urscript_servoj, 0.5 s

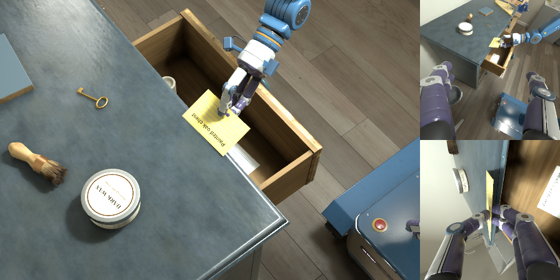R joints 133 38 109 135 -34 -4, 664 -319 210, 84 25 -48, -47 -9 -88, 0, tips 0 -7 145, 12 7 146, -12 6 146. L joints 157 9 94 53 -60 -4, 605 98 467, 25 -77 -59, -91 -40 14, 126, tips 0 75 145, 12 -74 147, -12 -74 147. Torso joints 830. Camera 1102 234 1288, -30 -41 -86, -80 60 -1
servoj([2.3139, 0.6622, 1.9023, 2.3565, -0.5853, -0.0763]) # right
rq_move(255) # right
set_thumb([0.000, -0.007, 0.145]) # right
set_index([0.012, 0.007, 0.146]) # right
set_middle([-0.012, 0.006, 0.146]) # right
servoj([2.7415, 0.1608, 1.6345, 0.9255, -1.0474, -0.0745]) # left
rq_move(0) # left
set_thumb([0.000, 0.075, 0.145]) # left
set_index([0.012, -0.074, 0.147]) # left
set_middle([-0.012, -0.074, 0.147]) # left
set_torso([0.830])

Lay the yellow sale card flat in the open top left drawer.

servoj([2.4796, 0.7742, 1.9487, 2.1622, -0.2193, 0.1957]) # right
set_thumb([0.000, 0.000, 0.141]) # right
set_index([0.012, 0.003, 0.144]) # right
set_middle([-0.012, 0.000, 0.144]) # right
